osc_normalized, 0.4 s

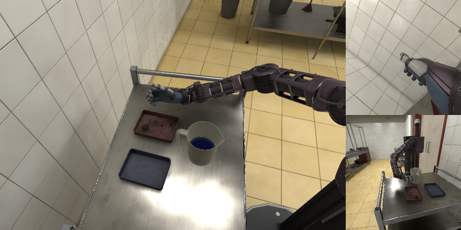R 528 -503 1000, 67 72 19, 71 -69 10, 0, tips 54 80 67, 20 68 88, 4 71 93, -11 66 89, -26 57 77. Camera 547 57 1641, -9 -61 -79, -99 17 -2

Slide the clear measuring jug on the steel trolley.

[-0.127, 0.315, -0.093, 0.036, 0.091, 0.450, 1.00, 0.000, 0.000, 0.000, 0.000, 0.000, 0.000, 0.000, 0.000, 0.000, 0.000, 0.000, 0.000, 0.000, 0.000, 0.000]
